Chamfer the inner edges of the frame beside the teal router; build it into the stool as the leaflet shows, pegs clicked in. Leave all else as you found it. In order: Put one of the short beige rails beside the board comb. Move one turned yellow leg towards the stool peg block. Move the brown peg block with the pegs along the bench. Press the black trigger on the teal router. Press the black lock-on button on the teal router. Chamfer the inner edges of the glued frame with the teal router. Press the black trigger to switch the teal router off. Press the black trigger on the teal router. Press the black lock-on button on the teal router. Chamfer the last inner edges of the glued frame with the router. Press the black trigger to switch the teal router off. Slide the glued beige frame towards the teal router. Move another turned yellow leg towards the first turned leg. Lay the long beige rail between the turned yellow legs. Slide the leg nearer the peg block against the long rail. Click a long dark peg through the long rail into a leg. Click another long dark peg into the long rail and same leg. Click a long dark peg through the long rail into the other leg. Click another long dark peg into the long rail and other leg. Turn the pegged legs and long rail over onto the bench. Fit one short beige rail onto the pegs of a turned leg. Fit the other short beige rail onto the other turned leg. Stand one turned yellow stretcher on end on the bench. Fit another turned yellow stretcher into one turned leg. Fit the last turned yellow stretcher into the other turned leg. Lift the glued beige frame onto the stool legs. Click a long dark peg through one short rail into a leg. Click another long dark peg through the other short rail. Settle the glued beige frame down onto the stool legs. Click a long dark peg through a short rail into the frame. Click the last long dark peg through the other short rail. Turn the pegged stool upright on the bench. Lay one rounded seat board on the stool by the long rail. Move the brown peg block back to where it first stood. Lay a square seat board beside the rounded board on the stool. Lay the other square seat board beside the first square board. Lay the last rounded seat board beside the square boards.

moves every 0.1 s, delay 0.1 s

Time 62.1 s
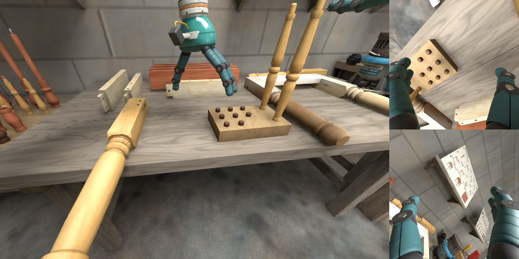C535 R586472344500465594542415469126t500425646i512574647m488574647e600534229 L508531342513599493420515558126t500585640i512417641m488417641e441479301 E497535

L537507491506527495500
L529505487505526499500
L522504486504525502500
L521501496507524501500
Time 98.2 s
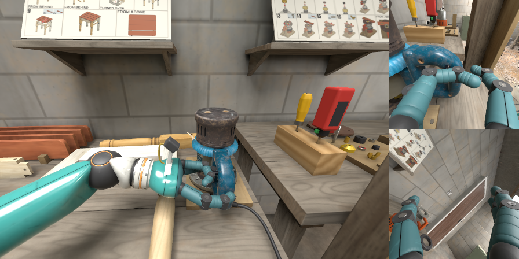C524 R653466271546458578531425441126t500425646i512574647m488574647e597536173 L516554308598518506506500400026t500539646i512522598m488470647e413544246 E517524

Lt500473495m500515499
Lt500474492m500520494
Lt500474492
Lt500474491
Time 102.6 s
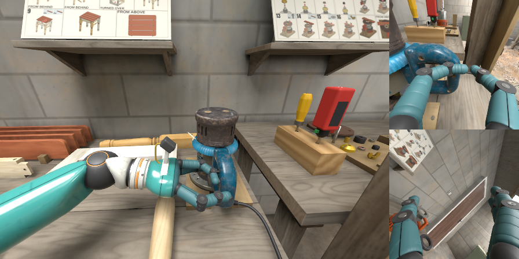C524 R653466271546458578531425441126t500425646i512574647m488574647e597536173 L514554308598518506506500400035t500539645i512512627m488461649e411543245 E517524

L475495498i500503497m500499499
L475495498i500502496
L475495498m500498499
L475495499i500501498
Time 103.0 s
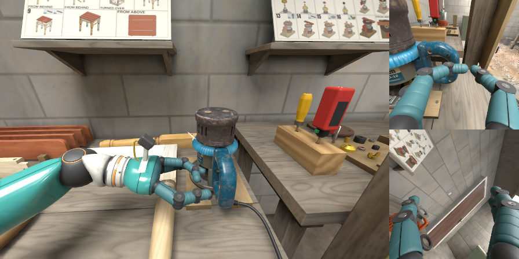C524 R653466271546458578531425441126t500425646i512574647m488574647e597536173 L504552307598519506506500400035t500539645i512513626m488460648e404541242 E517524

L478496499
L482496499
L489498499
hold
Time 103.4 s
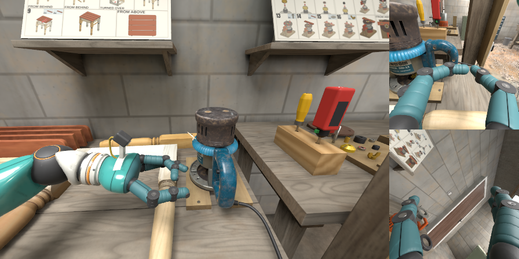C524 R653466271546458578531425441126t500425646i512574647m488574647e597536173 L494550307598519506506500400035t500539645i512514625m488459647e399539239 E517524

hold
hold
hold
hold
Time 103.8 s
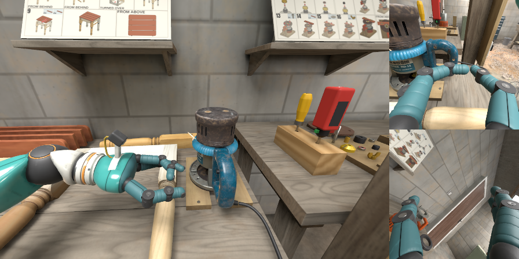C524 R653466271546458578531425441126t500425646i512574647m488574647e597536173 L493550307598518506506500400035t500539645i512514625m488459647e398539238 E517524

hold
hold
hold
hold
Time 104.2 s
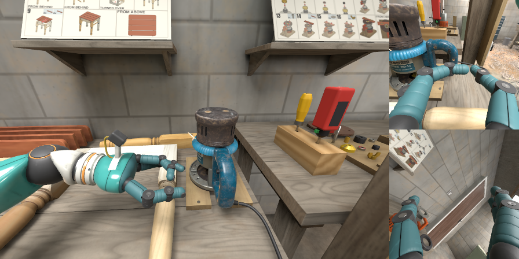C524 R653466271546458578531425441126t500425646i512574647m488574647e597536173 L493550307598518506506500400035t500539645i512514625m488459647e398539238 E517524

hold
hold
hold
hold
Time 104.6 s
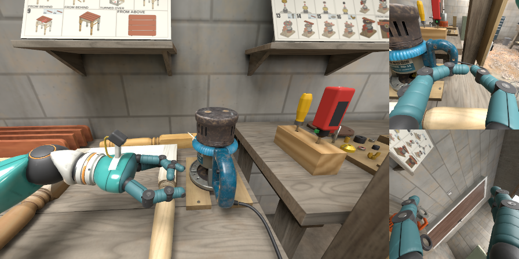C524 R653466271546458578531425441126t500425646i512574647m488574647e597536173 L493550307598518506506500400035t500539645i512514625m488459647e398539238 E517524

hold
hold
hold
hold
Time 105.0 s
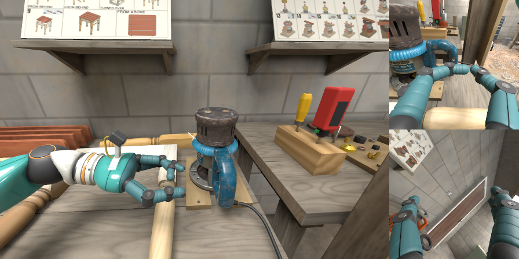C524 R653466271546458578531425441126t500425646i512574647m488574647e597536173 L493550307598518506506500400035t500539645i512514625m488459647e398539238 E517524

hold
hold
Lt500506501i500493507m500495500
Lt500525500i500463522m500477499
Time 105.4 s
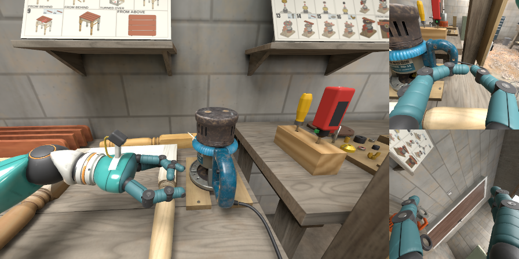C524 R653466271546458578531425441126t500425646i512574647m488574647e597536173 L493550307598518506506500400035t500539645i512514625m488459647e398539238 E517524

Lt500546492i500423522m500455492
Lt500551483i500405504m500451485
Lt500538482i500424488m500460482
Lt500522486i500456483
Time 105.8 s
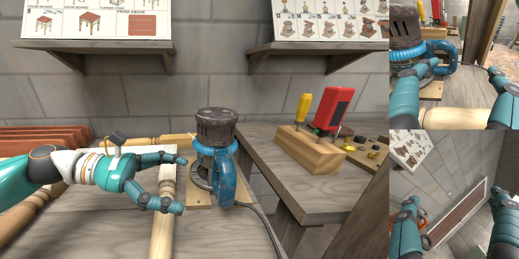C524 R653466271546458578531425441126t500425646i512574647m488574647e597536173 L493550307598518506506500400126t500580640i512448650m488420642e398539238 E517524

Lt500510492i500475485
hold
hold
Li500498498
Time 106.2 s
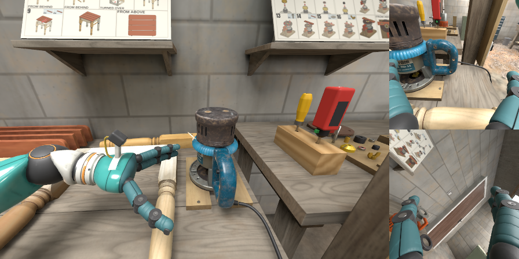C524 R653466271546458578531425441126t500425646i512574647m488574647e597536173 L493550307598518506506500400126t500600628i512399631m488398629e398539238 E517524

hold
hold
L499496510501496498500t500496504i500505503m500505503
L497491520501492496500t500488510i500513508m500513508
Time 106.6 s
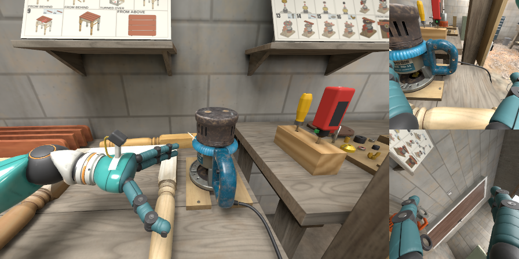C524 R653466271546458578531425441126t500425646i512574647m488574647e597536173 L493550307598518506506500400126t500602625i512398629m488398629e398539238 E517524

L497487529501489495500t500488510
L497484535502487494500t500487510i500511507m500511507
L496483537502486493500t500490507i500510506m500509506
L496485536502486493500t500496503i500507504
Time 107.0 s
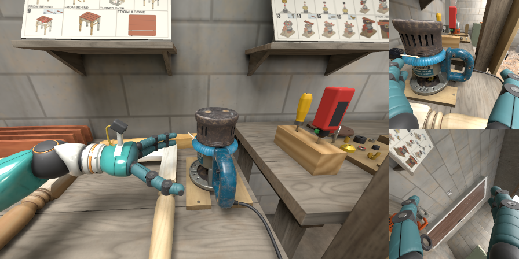C524 R653466271546458578531425441126t500425646i512574647m488574647e597536173 L492544319597511522522501402126t500590636i512410637m488410637e402541239 E517524

L497487530502488494500t500501500i500501501m500502501
L498490522501491495500t500496502i500504502m500505502
L499495511500495498500t500498502i500502502m500502501
L500498503t500495503i500504502m500505503
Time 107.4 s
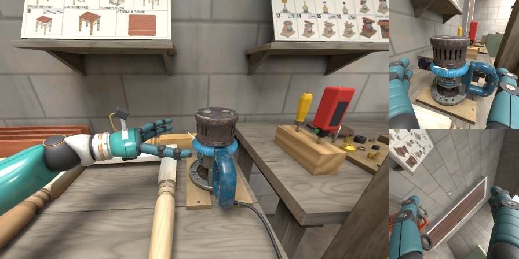C524 R653466271546458578531425441126t500425646i512574647m488574647e597536173 L490538333592501538538501408126t500586639i512416640m488417641e408543241 E517524

L500500500500499500500t500500501i500500501m500499500
Lm500499500
Lt500501499i500499500
hold
